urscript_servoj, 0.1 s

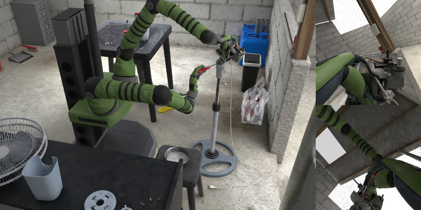R joints 9 76 29 99 -77 -97 -12, 599 145 850, 39 87 31, -14 -27 95, 12, tips 7 33 146, 22 52 142, 5 68 144. L joints -34 35 -21 89 -81 68 112, 744 261 938, 29 38 -88, -46 -75 -47, 84, tips 15 8 143, 23 -96 143, 5 -86 143. Torso joints 250. Camera 788 -1491 1712, -23 79 -56, 96 26 -3
servoj([0.1566, 1.3298, 0.5050, 1.7294, -1.3485, -1.6962, -0.2072]) # right
rq_move(230) # right
set_thumb([0.007, 0.033, 0.146]) # right
set_index([0.022, 0.052, 0.142]) # right
set_middle([0.005, 0.068, 0.144]) # right
servoj([-0.5857, 0.6062, -0.3607, 1.5458, -1.4100, 1.1785, 1.9517]) # left
rq_move(74) # left
set_thumb([0.015, 0.008, 0.143]) # left
set_index([0.023, -0.096, 0.143]) # left
set_middle([0.005, -0.086, 0.143]) # left
set_torso([0.250])

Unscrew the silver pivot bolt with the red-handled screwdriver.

servoj([0.1469, 1.3275, 0.5016, 1.7146, -1.3523, -1.6846, -0.2030]) # right
rq_move(255) # right
set_thumb([0.011, 0.060, 0.143]) # right
set_index([0.022, 0.050, 0.142]) # right
set_middle([0.005, 0.042, 0.131]) # right
servoj([-0.5917, 0.6055, -0.3597, 1.5422, -1.4073, 1.1887, 1.9583]) # left
rq_move(108) # left
set_thumb([0.019, -0.025, 0.145]) # left
set_index([0.022, -0.081, 0.145]) # left
set_middle([0.005, -0.066, 0.136]) # left
